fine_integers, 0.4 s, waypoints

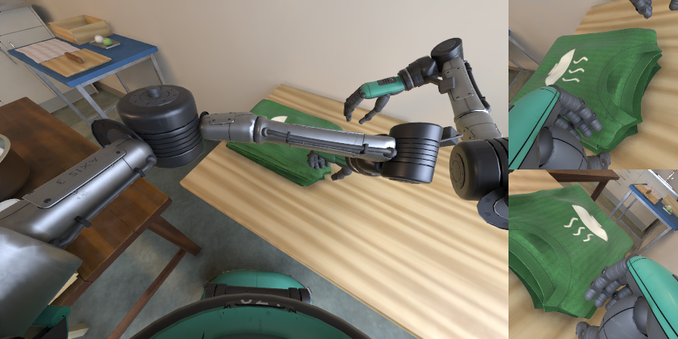R 620 -304 907, -4 14 -99, 20 97 13, 27, tips 15 26 124, 21 67 125, 4 67 126, -13 68 122, -28 69 109. L 407 -176 908, 5 -7 -100, -94 -34 -2, 26, tips 15 -26 125, 21 -67 125, 4 -68 126, -13 -68 121, -27 -70 109. Base. Head 3 46. Camera 143 4 1264, 58 4 -81, 5 -100 -1
62013,-30398,90702,-3044,-30662,-2158,2653,1519,2577,12438,2100,6739,12519,426,6720,12566,-1271,6751,12151,-2752,6942,10881,40697,-17637,90813,25483,-17831,1246,2615,1514,-2630,12457,2096,-6715,12548,396,-6774,12580,-1256,-6752,12122,-2727,-7008,10934,0,0,0,507,7982

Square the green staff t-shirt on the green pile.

61818,-30372,93450,-3299,-30553,-2233,2633,1530,2558,12443,2105,6851,12543,435,6781,12584,-1280,6775,12132,-2745,6867,10899,40487,-17506,93298,25337,-17744,1166,2624,1519,-2640,12457,2091,-6802,12541,394,-6764,12580,-1258,-6746,12118,-2728,-6999,10903,-17,-54,-3,501,7982
